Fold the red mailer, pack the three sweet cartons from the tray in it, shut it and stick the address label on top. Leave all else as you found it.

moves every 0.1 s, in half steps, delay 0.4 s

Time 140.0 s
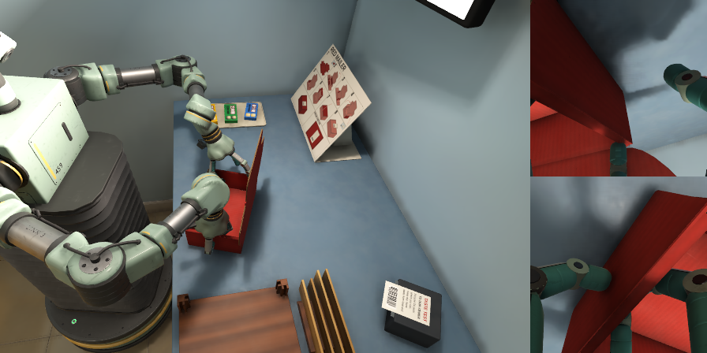C547 R478709379496600505510495599006t500485633i507507631m495506632e438644321 L490703442543590489506510599094t500551647i546476646m446468646e441652515

Ri499497499 L485550514506490525500
Li498506500m543526492
L486550516
Ri500497499m502496498 Li498505499m544527491
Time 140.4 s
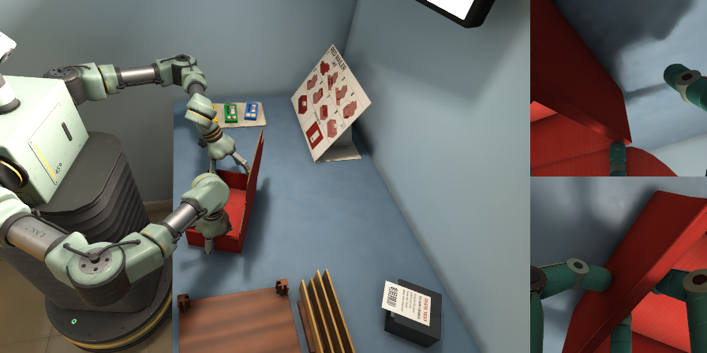C547 R478709379496600505510495599006t500485633i507507631m495506632e438644321 L491702443542590489508509599095t500551647i547474647m447468646e441652515

Li498504499
Lm544528490
Ri499496499 Li498504500m544528491
Rm502495498 L490540515512498516500
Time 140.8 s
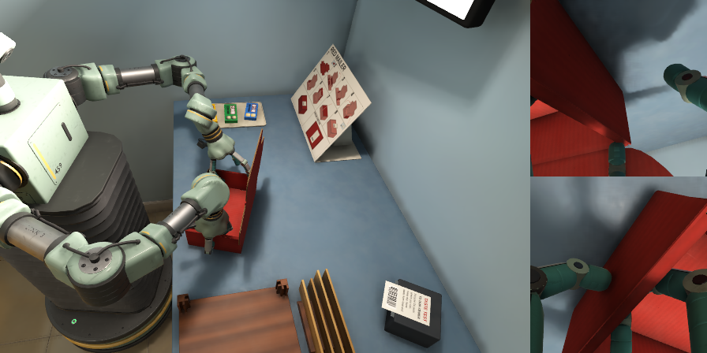C547 R478709379496600505510495599007t500485633i507507631m494507632e438644321 L490702442542590488505511599094t500551647i546476647m446467646e440653515

L496530512512502504500i498503500
L500520512512504493500m544528491
Rt500503497 L503510510511508487500i497503500
L505500509510508482500m540526490
L506494506508508479500m536523490
Rt500503498 L504494507508506483500i496504500
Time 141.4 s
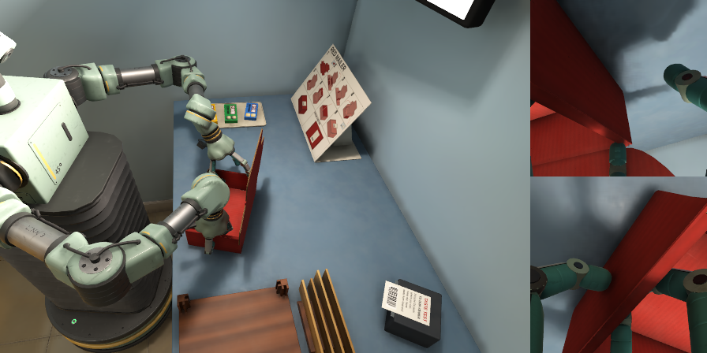C547 R478709379496600505510495599007t500485633i507507631m495506632e438644321 L491703442545588488507510599093t500551647i545475646m448469645e440653515

Ri497495497m504494496 L501498506i495504500m522516492
L500502507504500500500m513513495
Lm507511497
Li496504500m503509499
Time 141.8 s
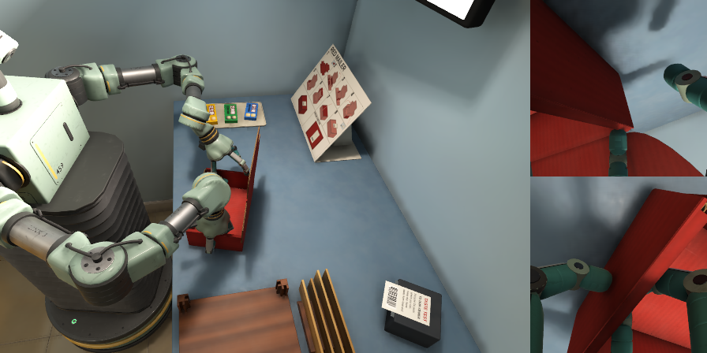C547 R479709380496600505510495599007t500485632i507507632m495507632e438644321 L493701442556582488513506599079t500551647i546474647m467480645e440653516

Rm503493496 Lm499507500
Rt500502499 L496506509501492502500m495506501
L496504512501484502500m492505501
L496502512501478502500i498505499m489504502
L496500512501474502500m488504502
